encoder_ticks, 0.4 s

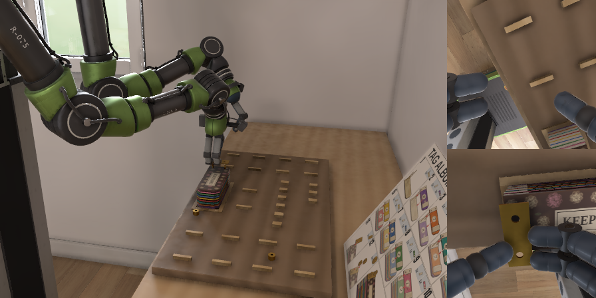R joints -53 21 75 26 -64 138, 387 268 93, -1 1 -100, 1 -100 -1, 12, tips 0 -15 129, 12 14 131, -12 14 131. L joints 47 -4 114 39 -96 113, 380 443 131, 0 0 -100, 88 -48 0, 53, tips 0 36 133, 12 -35 134, -12 -35 134. Torso joints 732. Base. Camera 638 -836 583, -19 91 -37, 98 21 1
1441,2289,2899,2346,1320,3622,12,0,-15,129,12,14,131,-12,14,131,2585,2002,3340,2488,957,3336,53,0,36,133,12,-35,134,-12,-35,134,732,0,0,2048

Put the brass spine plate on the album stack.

1443,2291,2878,2351,1336,3610,0,0,-6,124,12,6,127,-12,6,127,2585,2002,3340,2488,957,3336,54,0,36,133,12,-35,134,-12,-35,134,732,0,0,2048
